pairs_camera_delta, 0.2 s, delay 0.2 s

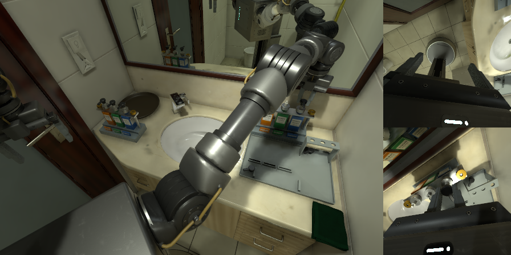R 463 -110 746, 9 70 71, 76 42 -51, 25. L -394 53 486, 9 70 71, 84 -44 33, 110. Base. Camera 690, -9 -70 -71

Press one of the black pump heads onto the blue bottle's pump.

R: position x=+3 y=+16 z=+16 rotation rx=-0.4 ry=-0.2 rz=+0.3 grip=-9 | L: position x=+1 y=-1 z=+1 rotation rx=-0.1 ry=+0.0 rz=+0.0 | base forward=+0 left=+0 turn_left=+0.0
